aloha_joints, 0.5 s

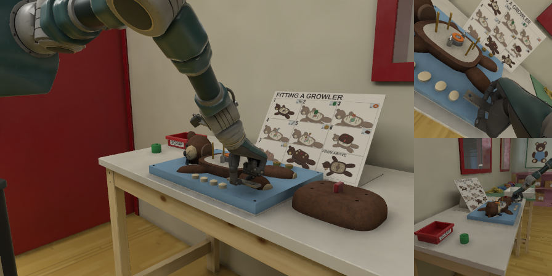R joints 79 109 -121 114 32 -24 62, 312 -488 23, -2 1 -100, 96 -29 -2, 9, tips 18 30 107, 18 63 108, 6 45 63, -10 43 56, -22 42 51. Torso joints 752. Base. Camera -402 -799 308, 84 50 -20, 50 -86 -2
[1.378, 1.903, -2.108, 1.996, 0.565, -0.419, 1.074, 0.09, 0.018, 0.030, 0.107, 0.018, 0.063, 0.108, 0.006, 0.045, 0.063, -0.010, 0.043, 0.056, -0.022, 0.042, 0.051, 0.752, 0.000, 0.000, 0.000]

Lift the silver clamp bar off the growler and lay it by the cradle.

[1.396, 1.893, -2.134, 1.985, 0.542, -0.413, 1.096, 0.00, 0.018, 0.040, 0.102, 0.020, 0.052, 0.103, 0.006, 0.045, 0.063, -0.010, 0.044, 0.055, -0.021, 0.041, 0.051, 0.752, 0.000, 0.000, 0.000]
